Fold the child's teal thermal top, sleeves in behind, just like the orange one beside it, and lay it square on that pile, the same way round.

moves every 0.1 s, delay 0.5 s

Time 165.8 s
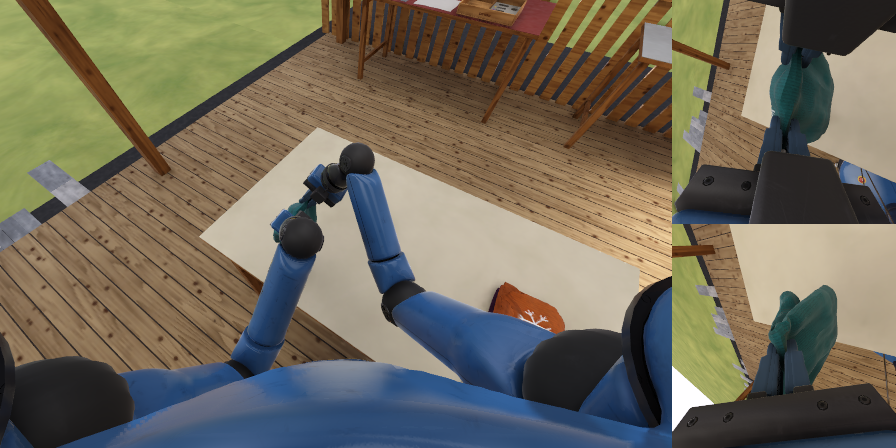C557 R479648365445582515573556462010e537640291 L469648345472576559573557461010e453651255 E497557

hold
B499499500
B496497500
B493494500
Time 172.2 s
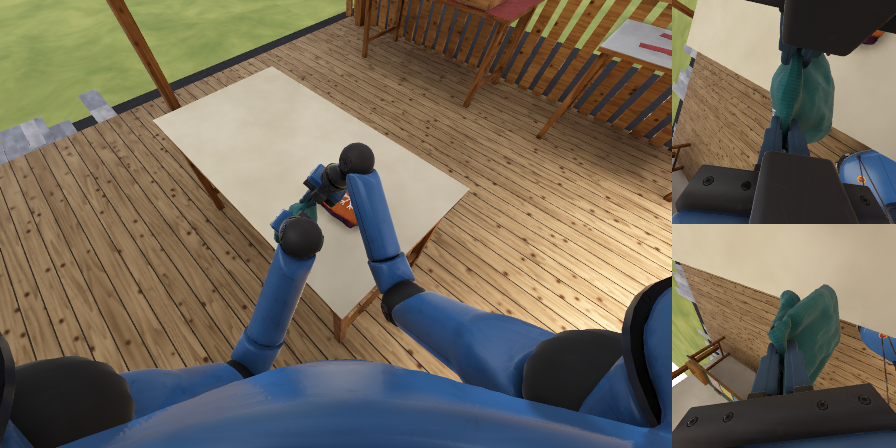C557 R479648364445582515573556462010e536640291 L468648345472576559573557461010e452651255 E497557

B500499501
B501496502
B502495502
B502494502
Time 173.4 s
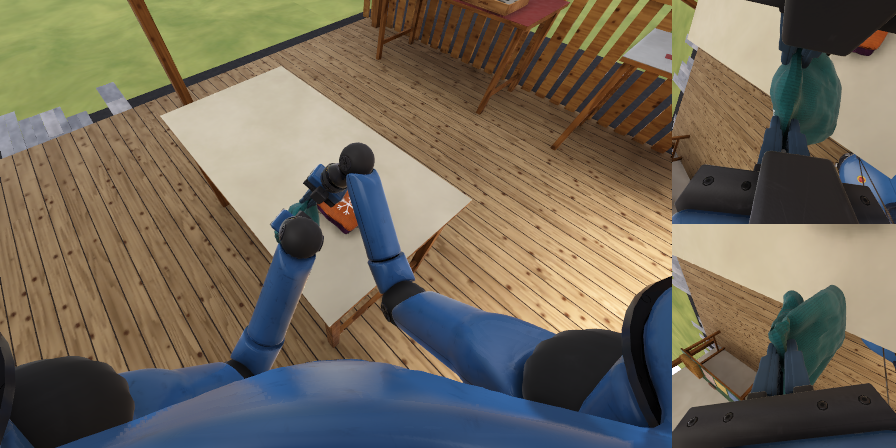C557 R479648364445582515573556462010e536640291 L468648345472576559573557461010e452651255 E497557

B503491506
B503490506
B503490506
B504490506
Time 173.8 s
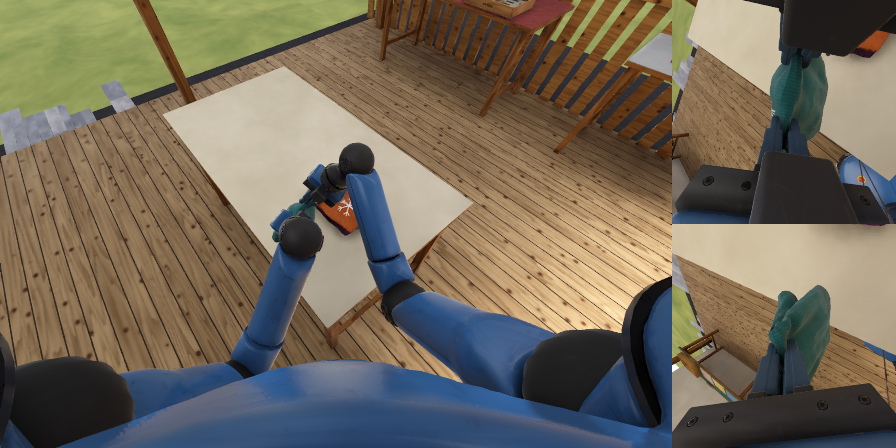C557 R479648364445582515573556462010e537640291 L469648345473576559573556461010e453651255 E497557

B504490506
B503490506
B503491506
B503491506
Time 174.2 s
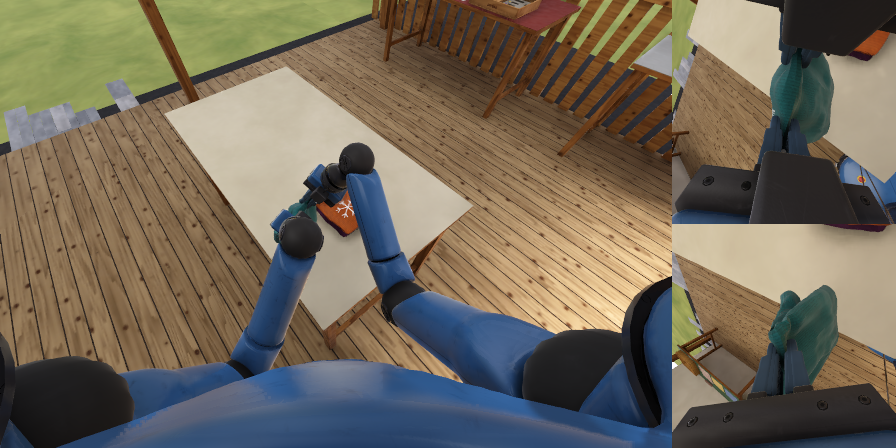C557 R479648365445582516573556462010e537640291 L469648345472576559573556461010e453651255 E497557

B503491505
B503491505
B503492505
B503492505
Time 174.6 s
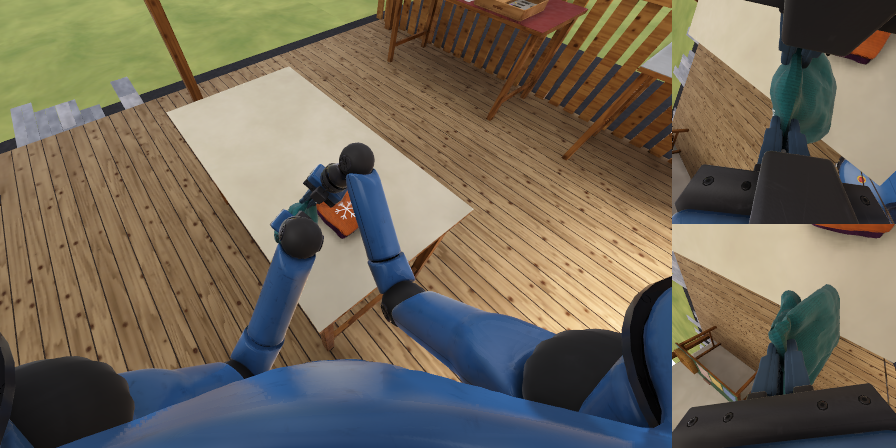C557 R479648364445582515573556462010e536640291 L468648345472576559573557461010e452651255 E497557

B503492504
B502493504
B502494504
B502495503
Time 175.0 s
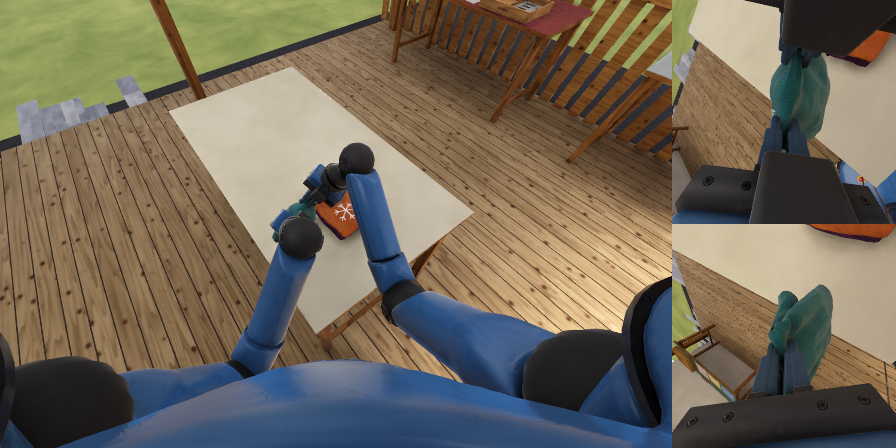C557 R479648365445582516573556462010e537640291 L469648345473576559573556461010e453651255 E497557

B502496502
B501497502
B501497502
hold
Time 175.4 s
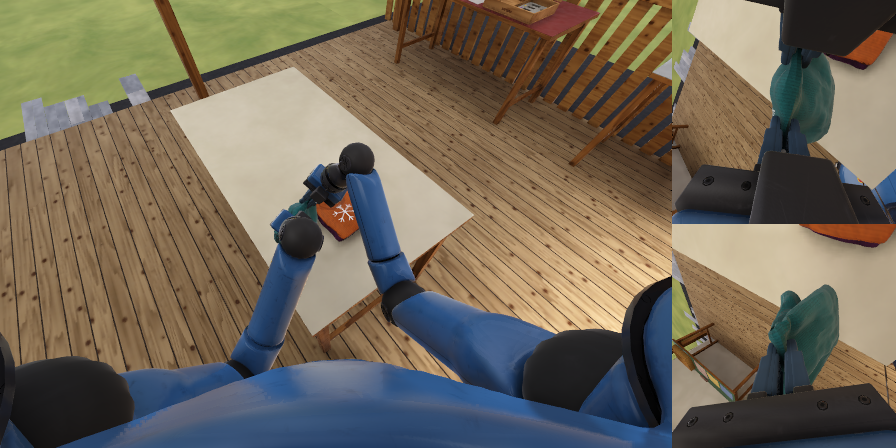C557 R479648364445582515573556462010e537640291 L468648345472576559573557461010e452651255 E497557

hold
hold
hold
hold
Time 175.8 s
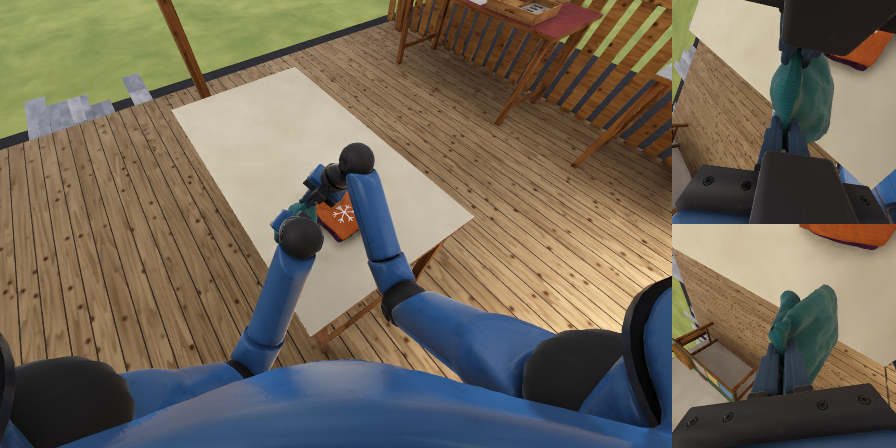C557 R479648364445582515573556462010e537640291 L468648345472576559573557461010e452651255 E497557

hold
hold
hold
hold
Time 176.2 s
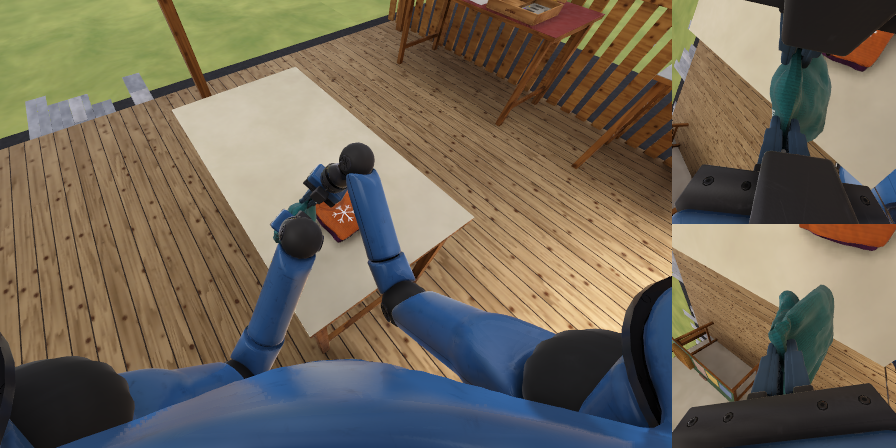C557 R479648364445582515573556462010e536640291 L468648345472576559573557461010e452651255 E497557

hold
hold
hold
hold
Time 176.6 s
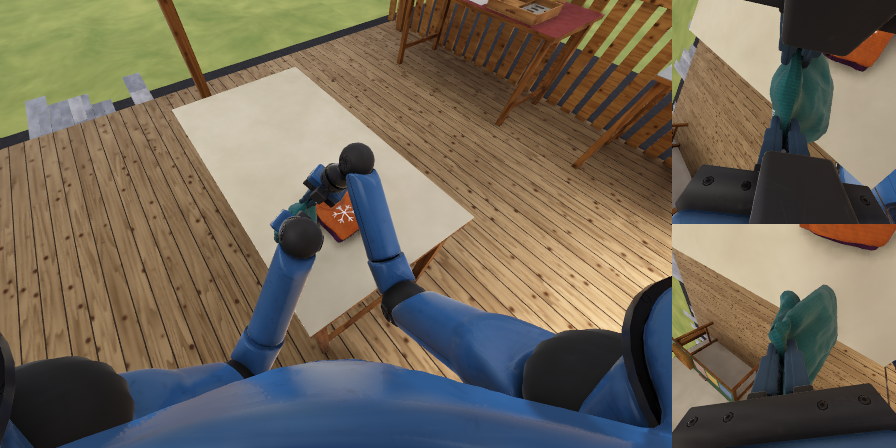C557 R479648364445582515573556462010e537640291 L469648345472576559573557461010e453651255 E497557

hold
hold
hold
hold
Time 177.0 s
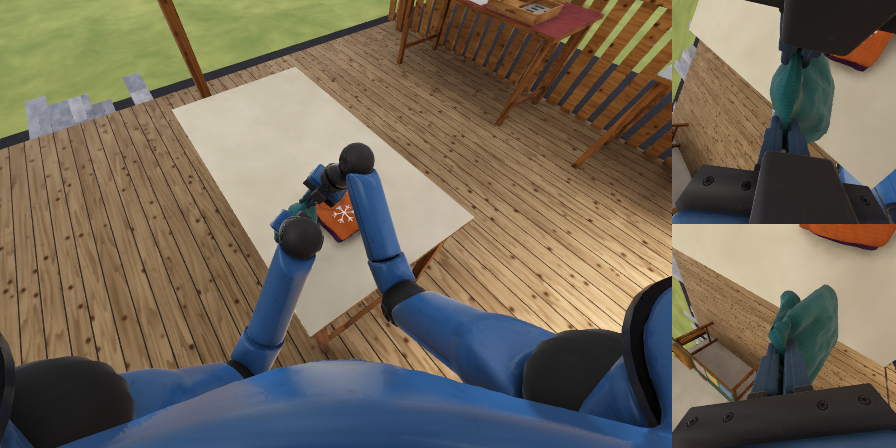C557 R479648364445582515573556462010e537640291 L469648345472576559573557461010e453651255 E497557

hold
hold
hold
hold
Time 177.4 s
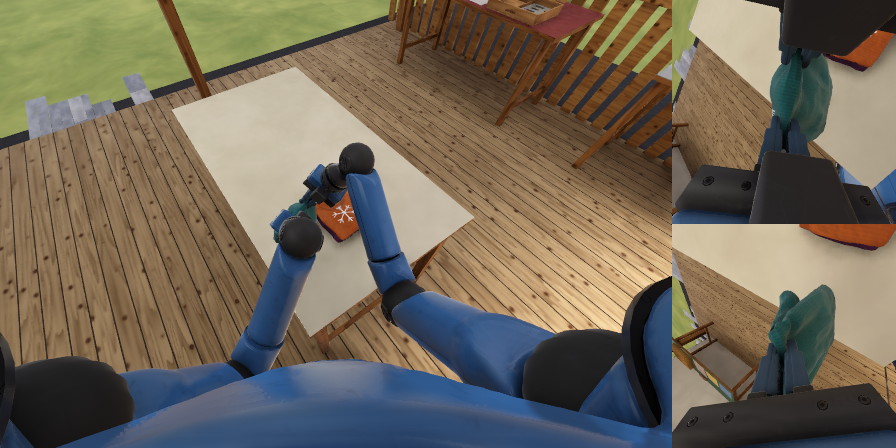C557 R479648364445582515573556462010e537640291 L469648345472576559573557461010e452651255 E497557

hold
hold
hold
hold
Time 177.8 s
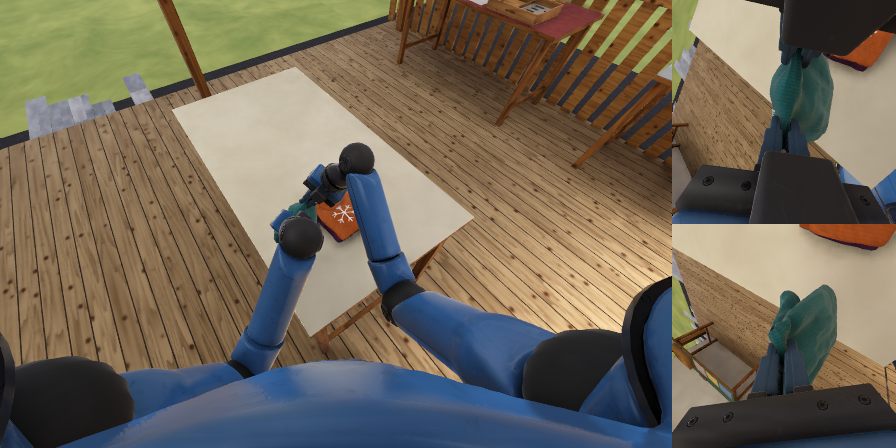C557 R479648364445582515573556462010e537640291 L469648345472576559573557461010e453651255 E497557

hold
hold
hold
hold
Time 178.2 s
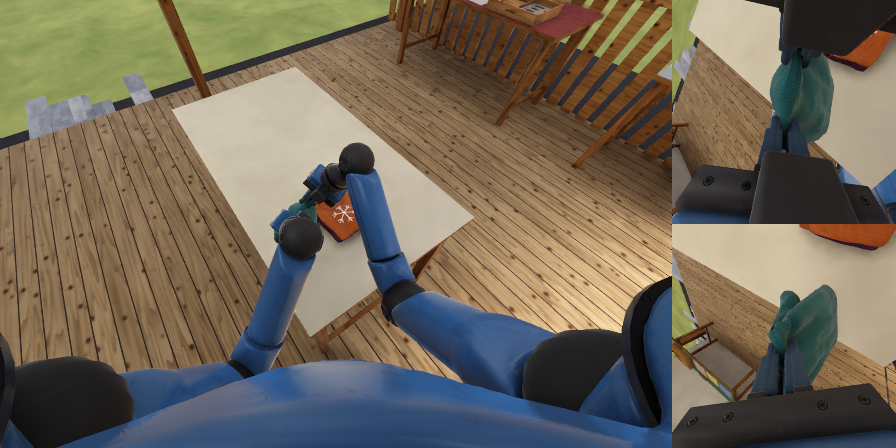C557 R479648364445582515573556462010e537640291 L469648345472576559573557461010e453651255 E497557

hold
hold
hold
hold
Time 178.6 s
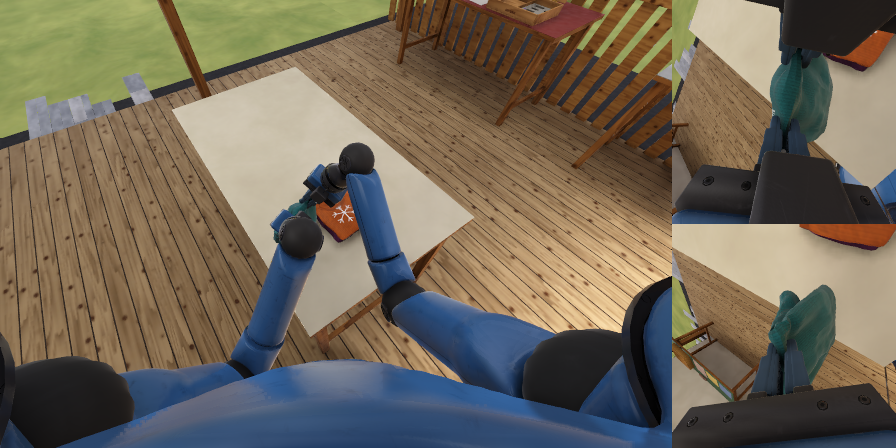C557 R479648364445582515573556462010e537640291 L469648345472576559573557461010e453651255 E497557

hold
hold
hold
hold
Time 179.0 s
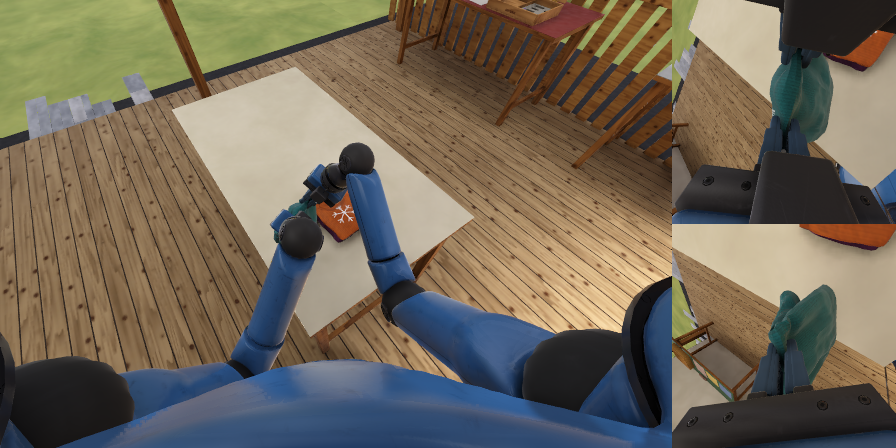C557 R479648364445582515573556462010e537640291 L469648345472576559573557461010e453651255 E497557

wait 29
B498495502
B495485506
B492473511
B490464515
B489459517
B489458517
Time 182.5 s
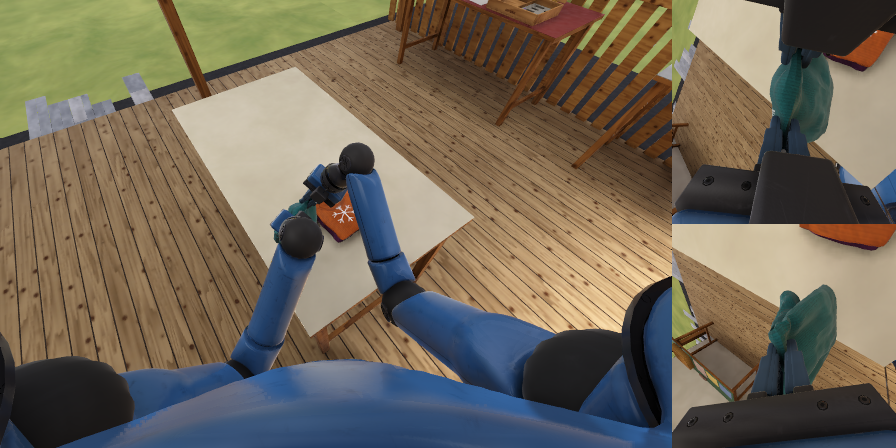C557 R479648364445582515573556462010e537640291 L469648345473576559573556461010e453651255 E497557

B489462516
B491469513
B494478510
B497489505
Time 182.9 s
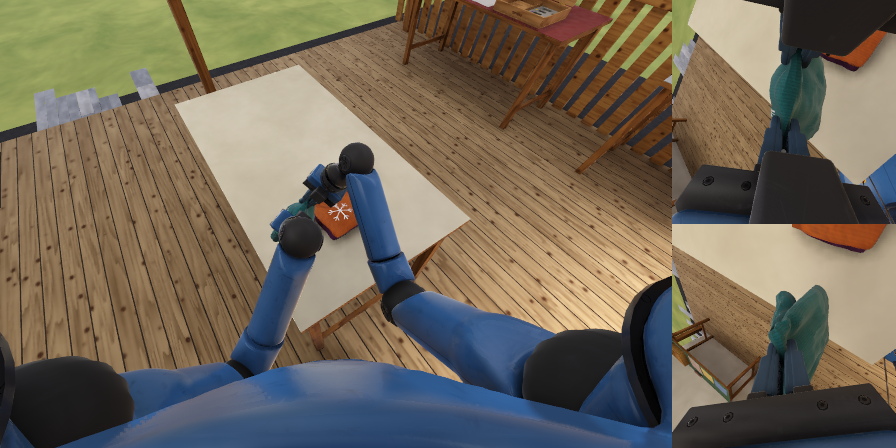C557 R479648364445582515573556462010e536640291 L469648345473576559573556461010e452651256 E497557

B501495504
B506489508
B512475517
B518462525
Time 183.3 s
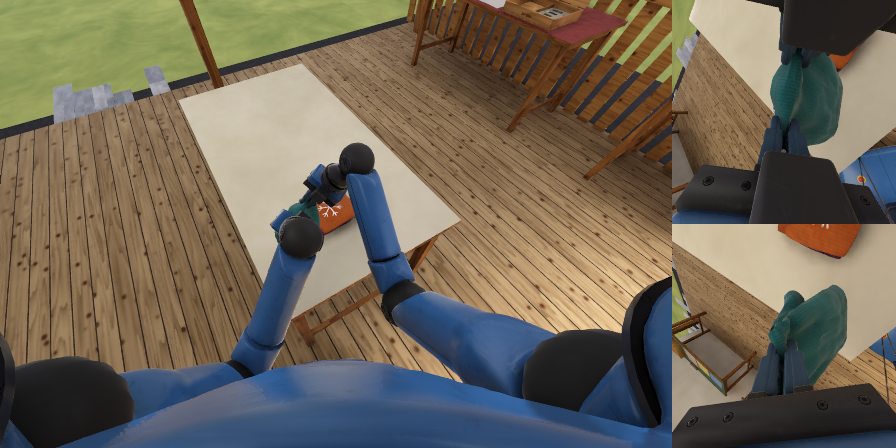C557 R478648365445582516573557462010e534640292 L468648345472576559572557461010e450651256 E497557

B523453530
B525447534
B526446536
B526448535
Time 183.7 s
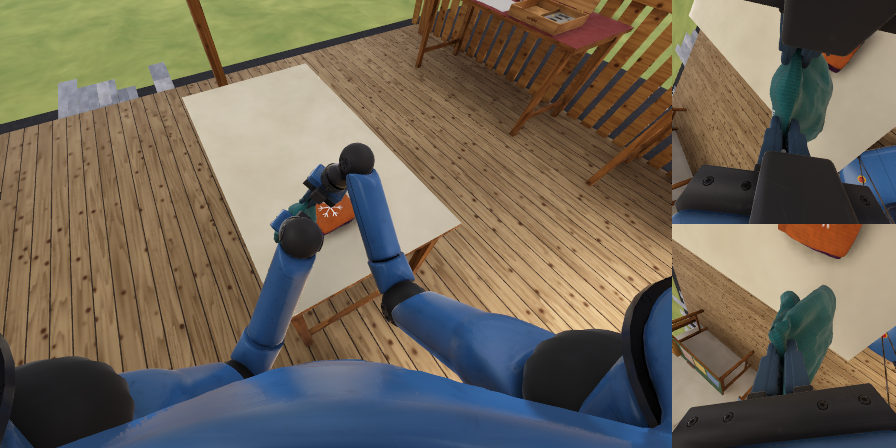C557 R480648365445582516574556462010e538640291 L469648346473576559573556461010e454651255 E497557

B524454532
B519462527
B514472521
B508483512
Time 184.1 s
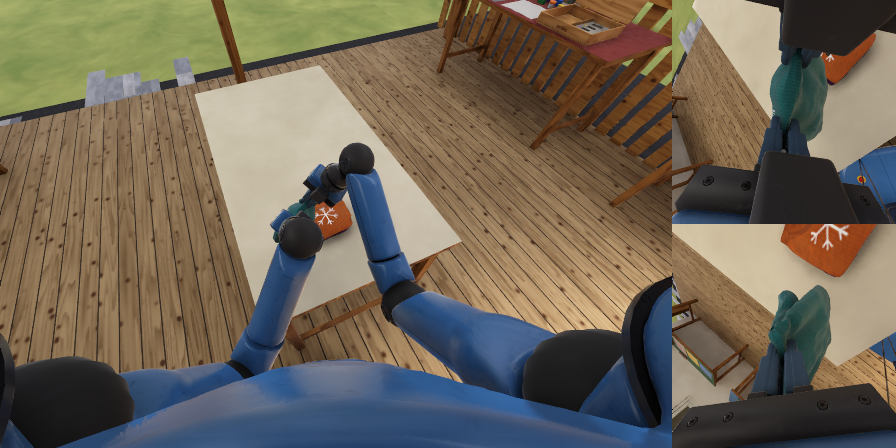C557 R478648365445582516573557462010e533640289 L468648345472576559573557461010e448651254 E497557

hold
hold
hold
hold
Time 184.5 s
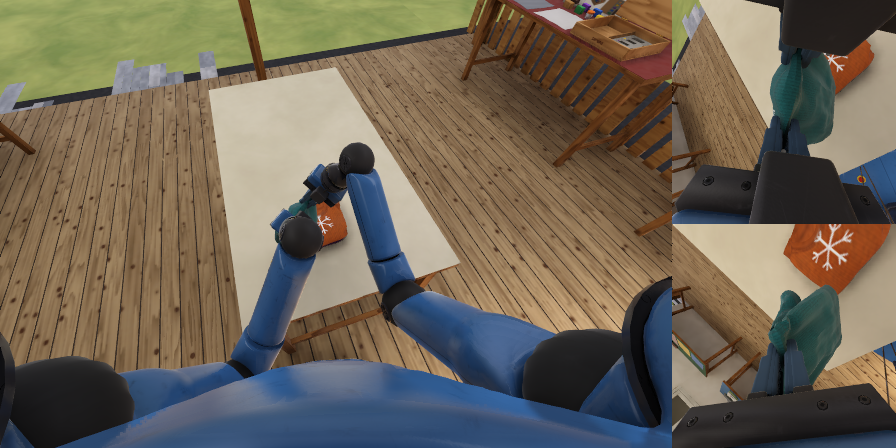C557 R479648364445582515573556461009e535640289 L468649345472576559573557461010e451651253 E497557

hold
hold
hold
hold
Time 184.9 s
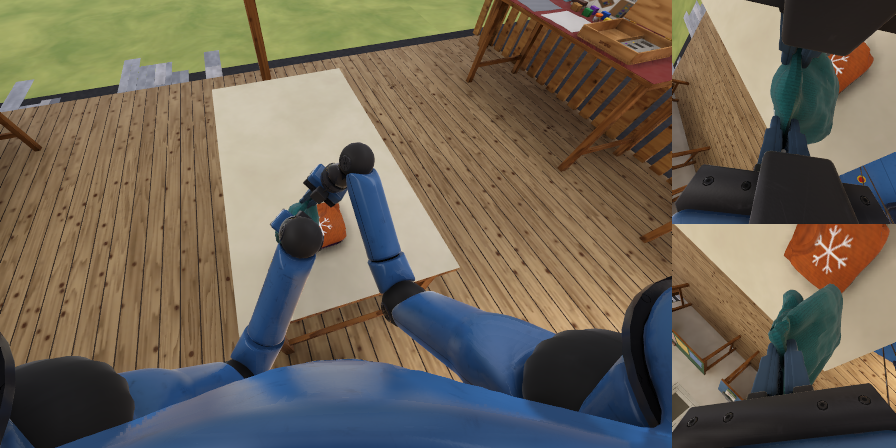C557 R479648364445582515573556462009e536640291 L468648345472576559573557461010e452651255 E497557

hold
hold
hold
hold
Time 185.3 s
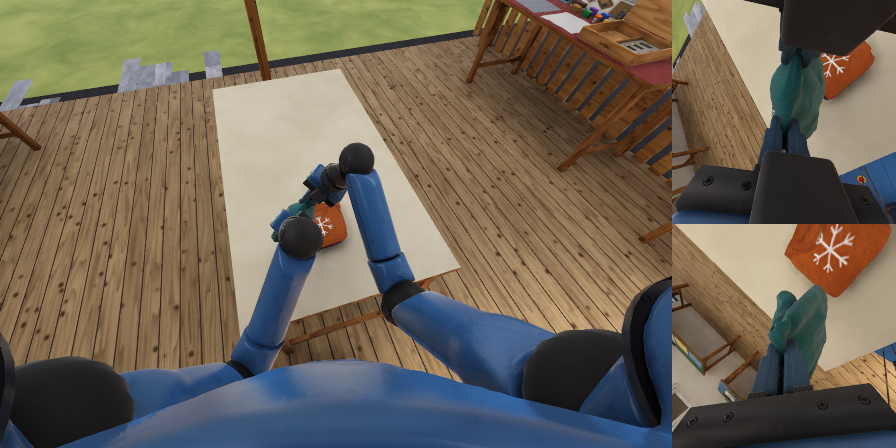C557 R479648364445582515573556461009e536640291 L468648345472576559573557461010e452651254 E497557

hold
hold
hold
hold
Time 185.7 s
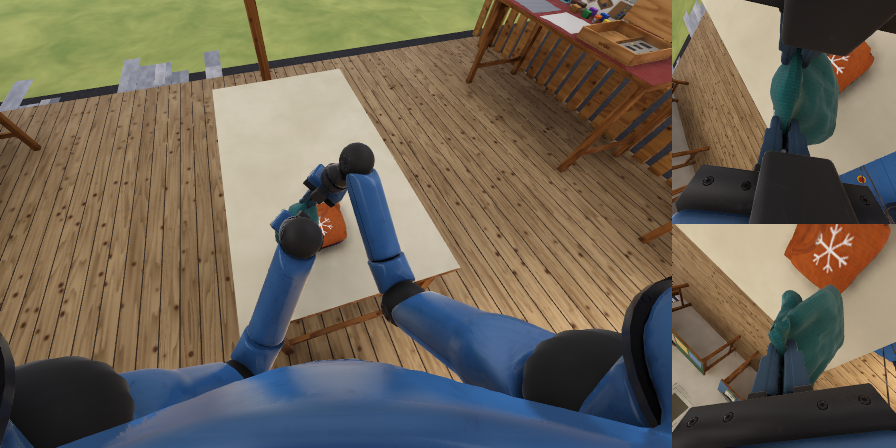C557 R479648365445582516573556462009e537640291 L469648345473576559573556461010e453651255 E497557

hold
hold
hold
hold
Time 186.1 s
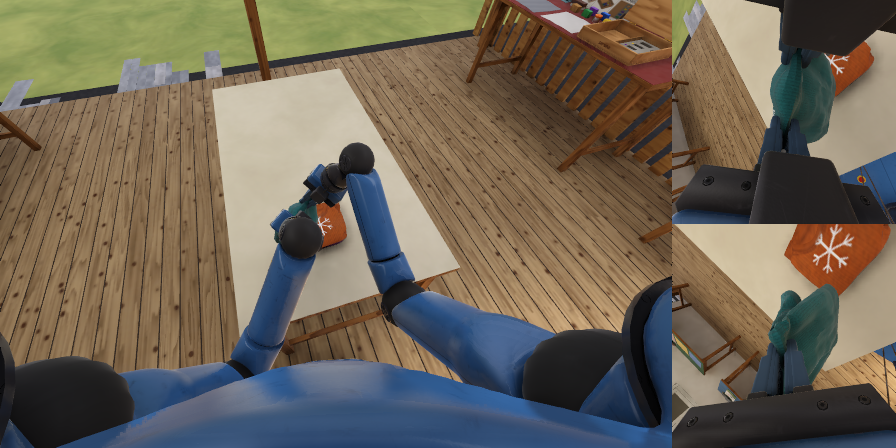C557 R479648364445582515573556462009e536640291 L468648345472576559573557461010e452651255 E497557

hold
hold
hold
hold
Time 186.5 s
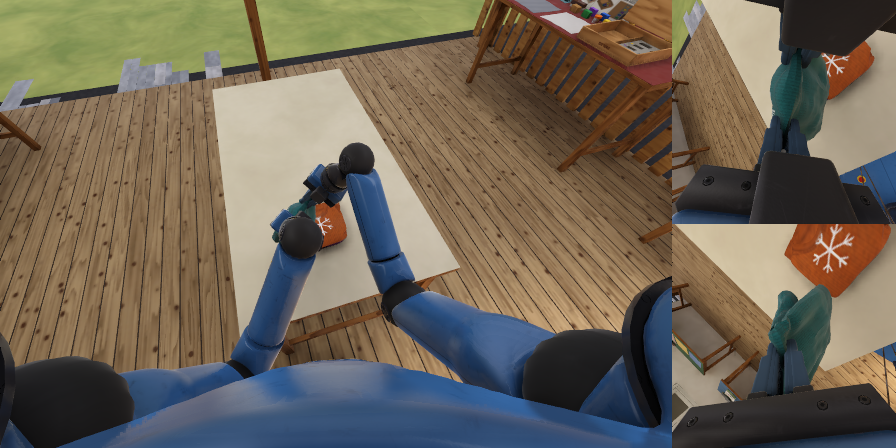C557 R479648364445582515573556462009e537640291 L469648345473576559573556461010e453651255 E497557

hold
hold
hold
hold
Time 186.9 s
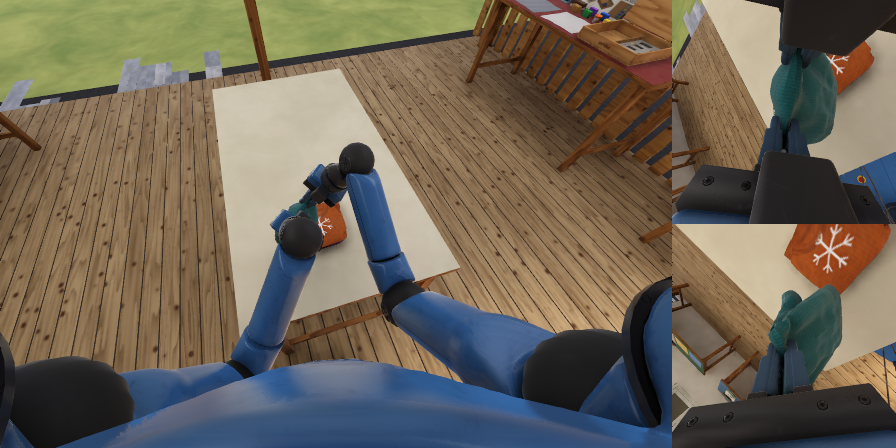C557 R479648364445582515573556462009e537640291 L469648345472576559573557461010e452651255 E497557

hold
hold
hold
hold
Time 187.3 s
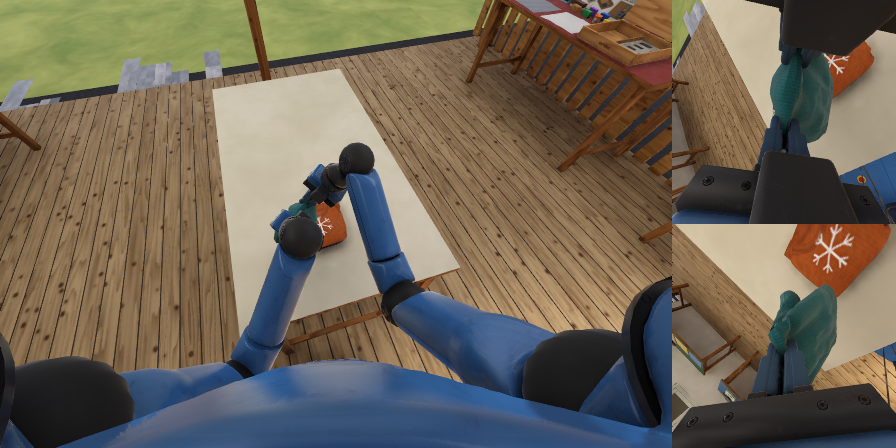C557 R479648364445582515573556462009e537640291 L469648345472576559573557461010e453651255 E497557

hold
hold
hold
hold
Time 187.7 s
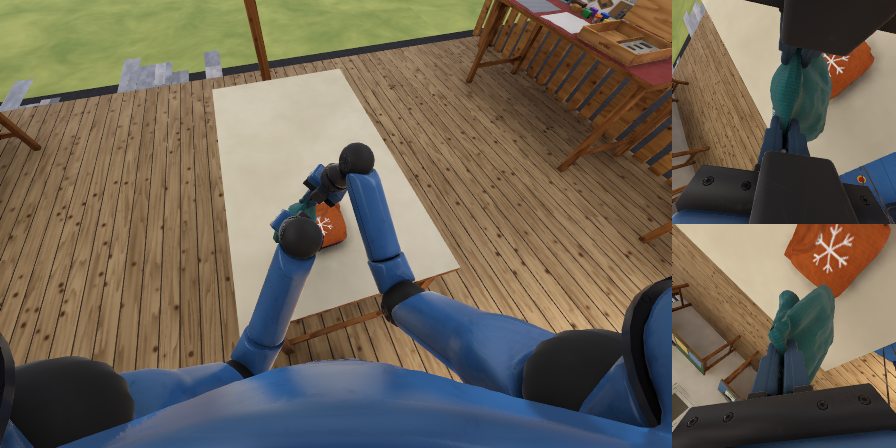C557 R479648364445582515573556462009e537640291 L469648345472576559573557461010e453651255 E497557

hold
hold
hold
hold
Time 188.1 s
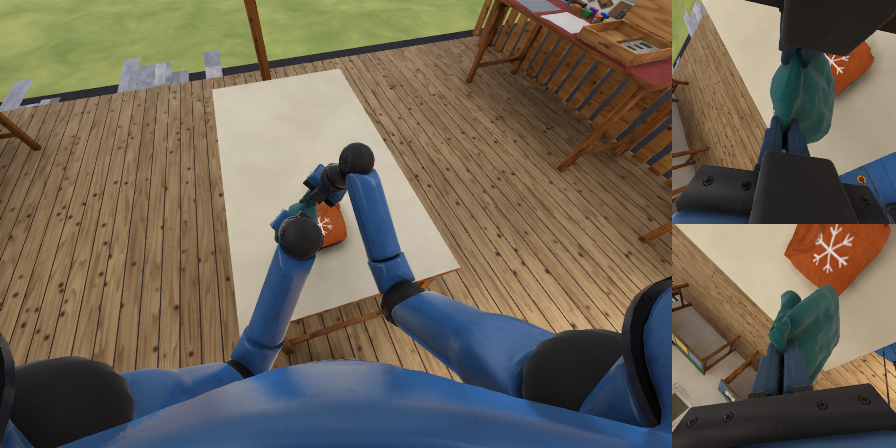C557 R479648364445582515573556462009e537640291 L469648345472576559573557461010e453651255 E497557

hold
hold
hold
hold
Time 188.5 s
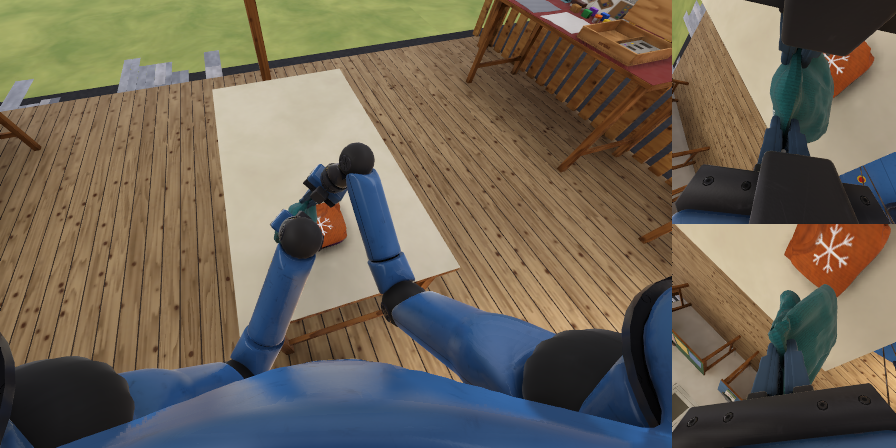C557 R479648364445582515573556462009e537640291 L469648345472576559573557461010e453651255 E497557

hold
hold
hold
hold
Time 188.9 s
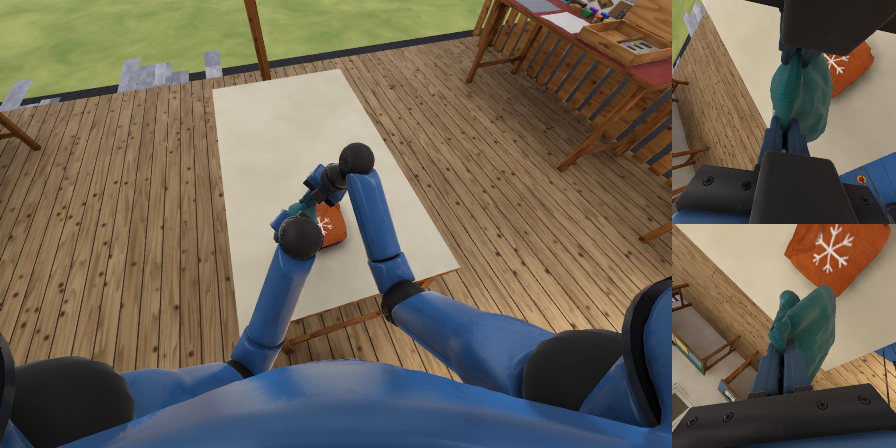C557 R479648364445582515573556462009e537640291 L469648345472576559573557461010e453651255 E497557

hold
hold
hold
hold
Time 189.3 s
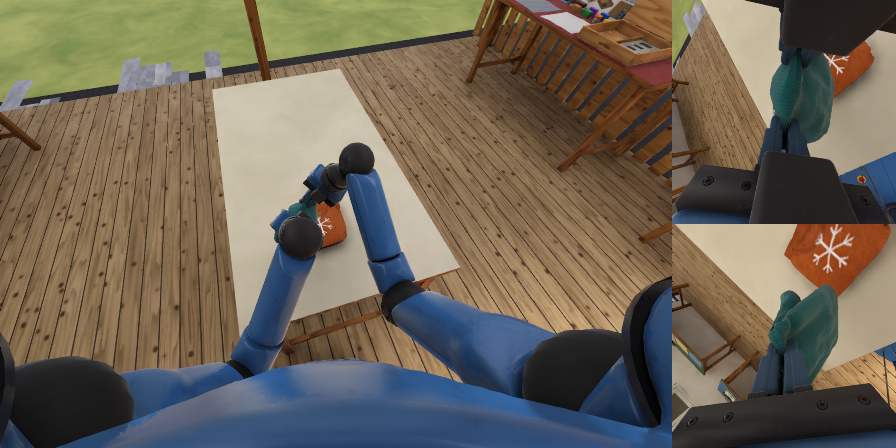C557 R479648364445582515573556462009e537640291 L469648345472576559573557461010e453651255 E497557

hold
hold
hold
hold
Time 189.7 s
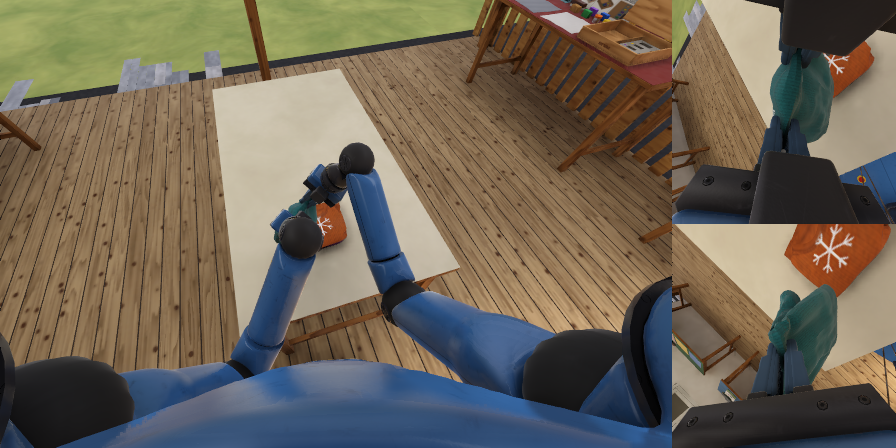C557 R479648364445582515573556462009e537640291 L469648345472576559573557461010e453651255 E497557

hold
hold
hold
R501500502500501500500 L500499503500501499500
R501500506500502499500 L499499506500502499500
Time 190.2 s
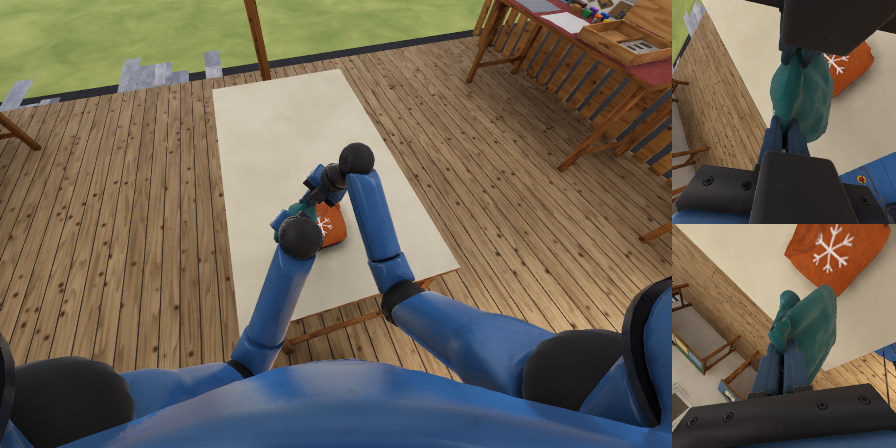C557 R479648364445582515573556462009e537640291 L469648345472576559573557461010e453651255 E497557

R501500509500503499500 L499500510500503499500
R502500512500504500500 L499500514500504500500
R503500515500506500500 L498499518500505500500
R503499518500507500500 L498500520500507500500
R503499519500507500500 L498500521500507500500
